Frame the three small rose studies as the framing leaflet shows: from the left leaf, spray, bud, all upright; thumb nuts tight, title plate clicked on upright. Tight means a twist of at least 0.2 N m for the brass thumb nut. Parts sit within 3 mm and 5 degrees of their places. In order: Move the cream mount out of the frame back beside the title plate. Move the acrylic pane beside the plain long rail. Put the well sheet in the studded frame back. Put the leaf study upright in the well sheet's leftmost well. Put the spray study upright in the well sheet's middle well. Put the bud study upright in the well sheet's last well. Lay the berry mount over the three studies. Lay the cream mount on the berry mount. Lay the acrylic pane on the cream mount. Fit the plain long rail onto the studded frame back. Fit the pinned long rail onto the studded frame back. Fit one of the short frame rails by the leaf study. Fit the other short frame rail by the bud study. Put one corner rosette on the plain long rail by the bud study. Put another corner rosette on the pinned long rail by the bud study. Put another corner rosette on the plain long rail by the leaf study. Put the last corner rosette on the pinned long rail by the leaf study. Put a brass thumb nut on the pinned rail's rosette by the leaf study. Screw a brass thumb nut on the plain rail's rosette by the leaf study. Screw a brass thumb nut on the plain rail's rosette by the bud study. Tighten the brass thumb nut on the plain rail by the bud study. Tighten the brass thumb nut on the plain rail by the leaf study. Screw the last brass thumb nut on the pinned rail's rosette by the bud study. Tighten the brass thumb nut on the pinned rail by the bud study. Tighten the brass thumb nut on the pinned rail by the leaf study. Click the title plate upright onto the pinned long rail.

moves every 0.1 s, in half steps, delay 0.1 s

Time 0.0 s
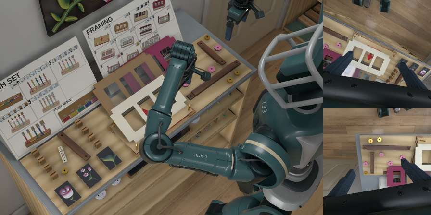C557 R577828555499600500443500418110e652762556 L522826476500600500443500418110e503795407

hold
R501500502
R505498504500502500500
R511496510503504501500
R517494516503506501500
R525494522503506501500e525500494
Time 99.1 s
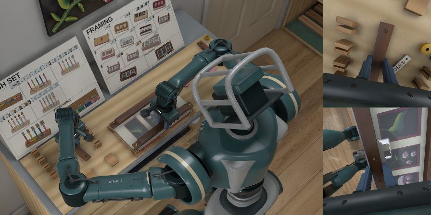C557 R511886483499600499433500574025e564840536 L427897462500600501433501425025e444830389

R500506500
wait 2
R501504501
R503502503
R501502501
R499502499
R497502497
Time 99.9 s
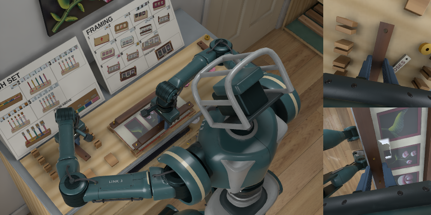C557 R512886483499600499433500574025e564840536 L427898462500600501433501425025e444830389

R496502496
R500502497
R503502497
R503502500
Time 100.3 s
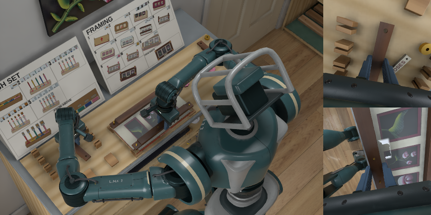C557 R511886482499600499433500574025e564840536 L427898462500600501433501425025e444830389

R501502501
R499502504
hold
R499504501
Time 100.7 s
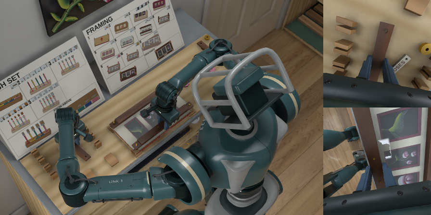C557 R511886483499600499433501574025e564840536 L427898462500600501433501425025e444830389

R501504499
hold
hold
R501500501
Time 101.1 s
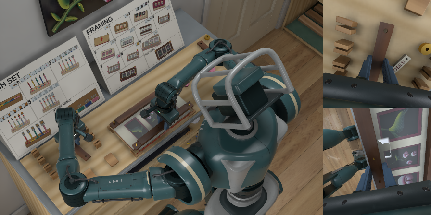C557 R512887483500600500433500574025e564840536 L427898462500600501433501425025e444830389

R503498503
R500498500
R499498499499500501500
R497498497
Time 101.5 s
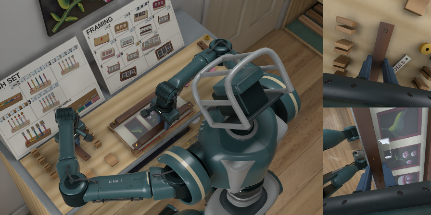C557 R512886483499600499433500574025e564840536 L427898462500600501433501425025e444830389

R496500496
R500500497
R503500497
hold
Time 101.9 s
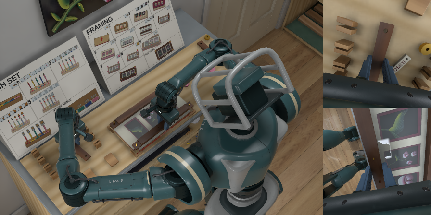C557 R512886482499600499433500575025e564840536 L427898462500600501433501425025e444830390

R499500501
R497500503
R497500503
R499502501
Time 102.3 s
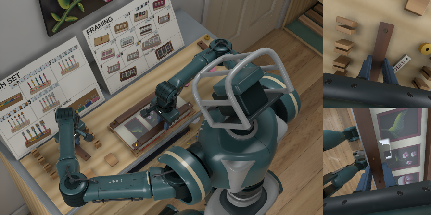C557 R511886483499600498433501575025e564840536 L427898462500600501433501425025e444830389

R500504500
R501504499
hold
hold
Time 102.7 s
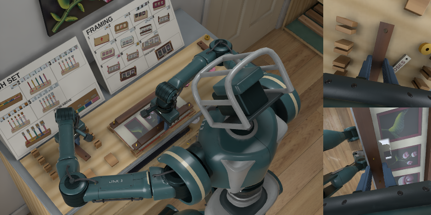C557 R511887482499600498433500574025e564840536 L427898462500600501433501425025e444830389

hold
hold
hold
R501500501
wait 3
R500508500
R500516500499500501500
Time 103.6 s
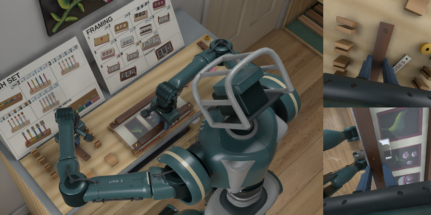C557 R512887483499600498433500574025e564841536 L427898462500600501433501425025e444830389

R500516500
R501510499
hold
R500502500
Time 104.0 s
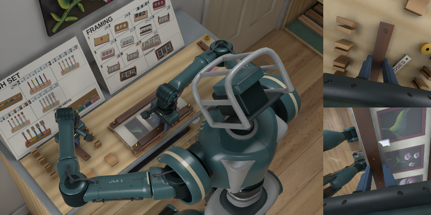C557 R512890483498600498433500575025e565842537 L427898462500600501433501425025e444830389

hold
hold
R500500500500500500510 L500468500
L503434500
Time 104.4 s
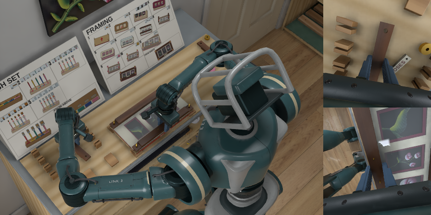C557 R512890483498600498433500575025e565842537 L427897462500600500433500425025e444829389

L511418502
R501494501 L523428505
R505466507500498500500 L549450509497502500500
R509440519500492500500 L576470515499506499500
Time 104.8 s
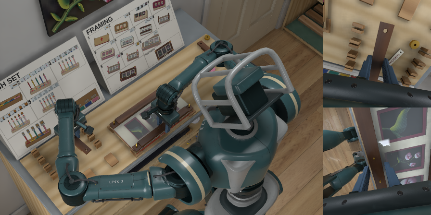C557 R512889483498600498433500574035e565841537 L431881463500600501433500425025e444824389

R525452547500478500500 L590488520500508500500
R540478575501466499500 L593498520500508500500
R548496590501460499500 L594504521500508500500
R548500593500460500500 L594504521501508499500e499496531
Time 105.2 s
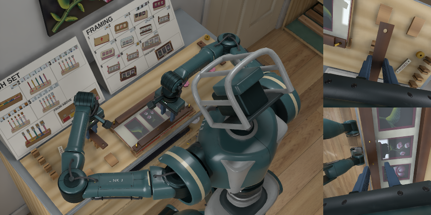C557 R518881495498600498421500561035e578836545 L450879467499600500429500429025e443824392

R550500591500460500500 L593504520501508499500
R550500591501458499500 L587506517500506500500
R547500591501458499500 L576514515500504500500
R547500591501460499500 L561518513
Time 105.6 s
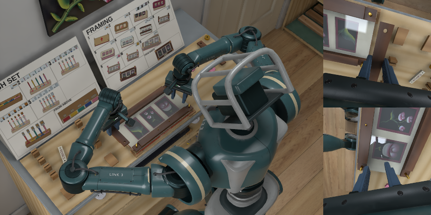C557 R529881514499600498406499534035e598834550 L469880471499600501426500433025e444825401

R548500593501460499500 L534512507
R550502591501458499500 L511504502
R548502590500458500500
R547500591500460500500
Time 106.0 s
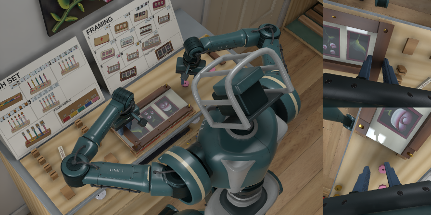C557 R539881534499600498400499505035e615832550 L476882472500600501426500433025e444826403

R548500593501460499500
R547500591501458499500
R547500591500458500500
R548500593500460500500
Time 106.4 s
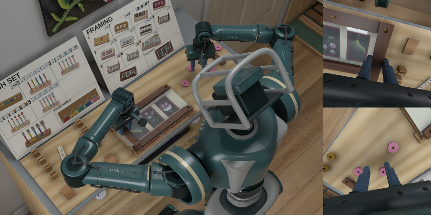C557 R549881554499600498403499475035e625830548 L476882472500600501425500433025e444826403

R550500591501460501500
R548500590503458500500
R545508587501460499500
R540518577500464500500
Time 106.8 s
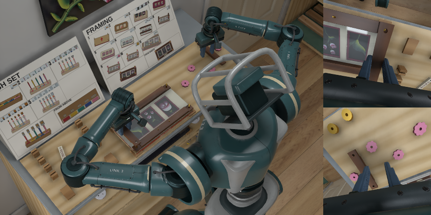C557 R560881574499600499415499447035e630830547 L476882472500600501425500433025e444826403

R526540548501476501500e504502498
R511554521
R502538504
R499514499 L500500500
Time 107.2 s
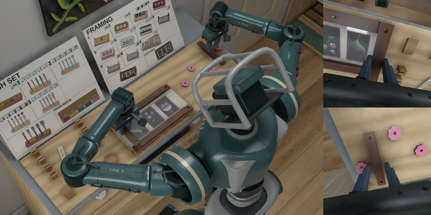C557 R565890583499600499423498436035e630831546 L476882472500600501426500433025e444825403

hold
hold
R501520501 L500506500499500499500
R500536503 L501510499
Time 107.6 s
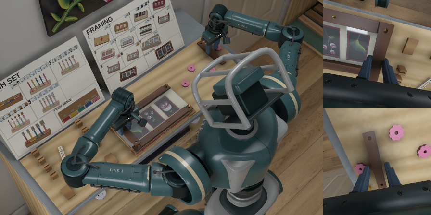C557 R565890582499600499423499436035e630831546 L476882472500600501425500433025e444825403

R501532501 L503514500499498499500
R500518500 L503514500
L500514500
L500512500
